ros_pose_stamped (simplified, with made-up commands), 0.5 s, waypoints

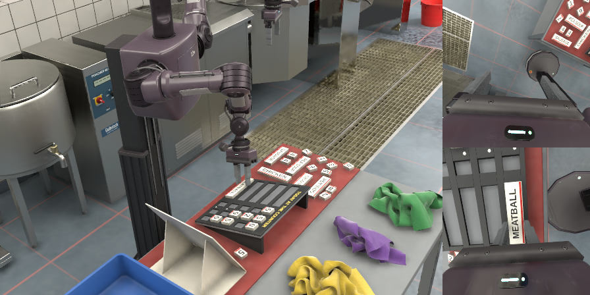R 342 -68 45, 15 -34 -93, -92 29 -26, 33. L 311 459 403, 0 0 -100, 0 -100 0, 110. Base. Camera 852 -1497 1145, -32 78 -53, 94 35 -6
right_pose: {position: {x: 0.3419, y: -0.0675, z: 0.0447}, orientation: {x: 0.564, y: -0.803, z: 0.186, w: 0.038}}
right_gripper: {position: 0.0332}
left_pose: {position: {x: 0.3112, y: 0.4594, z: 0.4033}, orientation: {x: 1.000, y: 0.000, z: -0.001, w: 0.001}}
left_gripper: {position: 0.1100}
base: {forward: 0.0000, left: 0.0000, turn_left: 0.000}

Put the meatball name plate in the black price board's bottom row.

right_pose: {position: {x: 0.3421, y: -0.0673, z: 0.0441}, orientation: {x: 0.564, y: -0.804, z: 0.187, w: 0.039}}
right_gripper: {position: 0.0482}
left_pose: {position: {x: 0.3109, y: 0.4602, z: 0.4030}, orientation: {x: 1.000, y: 0.000, z: 0.000, w: 0.001}}
base: {forward: -0.0001, left: -0.0002, turn_left: 0.000}
